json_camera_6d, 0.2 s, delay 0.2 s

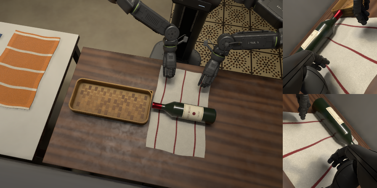R 147 -122 1061, -2 39 92, 7 92 -39, 55, tips 12 6 104, 18 73 105, 3 73 105, -10 73 102, -23 75 92. L 314 -88 1051, -3 39 92, 45 -82 36, 81, tips 12 11 103, 18 -90 104, 4 -90 105, -10 -90 102, -24 -89 85. Base. Camera 973, 2 -39 -92
{"right": {"position": [0.147, -0.122, 1.061], "rotation": [0.998, -0.053, 0.046, 0.066, 0.919, -0.388], "gripper": 0.055, "thumb": [0.012, 0.006, 0.104], "index": [0.018, 0.073, 0.105], "middle": [0.003, 0.073, 0.105], "ring": [-0.010, 0.073, 0.102], "little": [-0.023, 0.075, 0.092]}, "left": {"position": [0.314, -0.088, 1.051], "rotation": [-0.895, -0.420, 0.153, 0.446, -0.820, 0.359], "gripper": 0.081, "thumb": [0.012, 0.011, 0.103], "index": [0.018, -0.090, 0.104], "middle": [0.004, -0.090, 0.105], "ring": [-0.010, -0.090, 0.102], "little": [-0.024, -0.089, 0.085]}, "base": [0.000, 0.000, 0.000]}

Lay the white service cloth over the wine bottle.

{"right": {"position": [0.147, -0.115, 1.075], "rotation": [0.998, -0.052, 0.046, 0.066, 0.919, -0.388], "gripper": 0.055, "thumb": [0.012, 0.006, 0.104], "index": [0.018, 0.073, 0.105], "middle": [0.003, 0.073, 0.105], "ring": [-0.010, 0.074, 0.102], "little": [-0.023, 0.075, 0.092]}, "left": {"position": [0.314, -0.082, 1.065], "rotation": [-0.895, -0.420, 0.153, 0.446, -0.820, 0.359], "gripper": 0.065, "thumb": [0.012, -0.001, 0.105], "index": [0.018, -0.078, 0.105], "middle": [0.004, -0.077, 0.105], "ring": [-0.010, -0.077, 0.102], "little": [-0.024, -0.081, 0.089]}, "base": [0.000, 0.000, 0.000]}
